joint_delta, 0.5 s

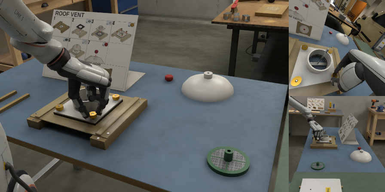R joints -33 -1 126 -60 58 80, 507 157 73, -3 1 -100, 82 -57 -3, 8, tips 22 45 176, 22 85 178, 10 64 89, -14 61 79, -31 59 72. Torso joints 416. Base. Camera -95 -347 526, 78 42 -47, 46 -89 -4

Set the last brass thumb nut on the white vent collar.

R501501500501498499506t492496500i508504500m500499506r500499505l501499503 B500500500
